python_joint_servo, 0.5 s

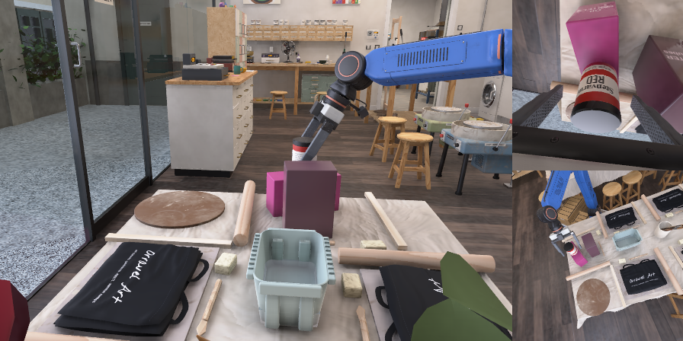R joints 76 3 96 21 58 -44, 513 -700 158, 38 -31 -87, 64 77 1, 128. Camera 1270 25 455, -60 -73 -31, -77 63 1
arm.servo_j([1.324, 0.045, 1.682, 0.359, 1.014, -0.762])
arm.gripper.move(0.128)

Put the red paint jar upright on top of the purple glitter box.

arm.servo_j([1.320, 0.045, 1.687, 0.351, 1.001, -0.761])
arm.gripper.move(0.063)
